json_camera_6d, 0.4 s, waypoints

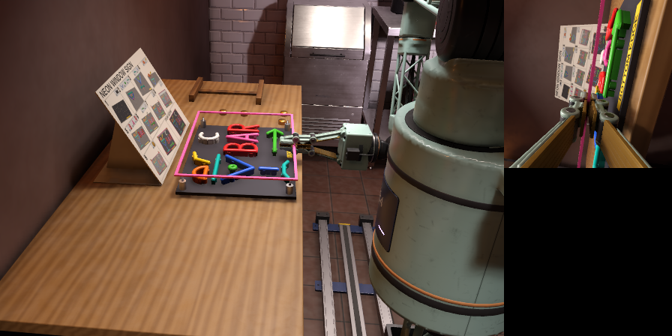R 104 -73 1451, -100 -5 0, -5 88 48, 3. Base. Camera 694, 2 -88 -48
{"arm": {"position": [0.104, -0.073, 1.451], "rotation": [0.023, -0.481, 0.877, -0.047, 0.875, 0.481], "gripper": 0.003}, "base": [0.000, 0.000, 0.000]}

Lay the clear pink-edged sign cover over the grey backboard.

{"arm": {"position": [0.103, -0.056, 1.460], "rotation": [0.024, -0.482, 0.876, -0.074, 0.873, 0.482], "gripper": 0.000}, "base": [0.000, 0.000, 0.000]}
